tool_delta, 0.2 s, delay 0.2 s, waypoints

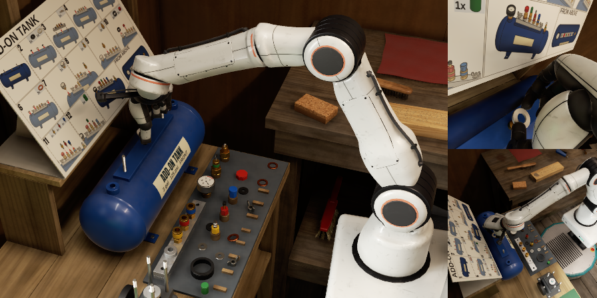R -196 1046 1362, 0 100 1, -19 -1 98, 12, tips 25 42 155, 25 90 157, 9 62 95, -14 59 85, -30 58 77. Base. Camera 1263, 0 63 78, 100 -1 0

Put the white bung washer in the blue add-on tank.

R499496506500500499488t500503498i501496498m500500500r500500500l501500500 B500500500
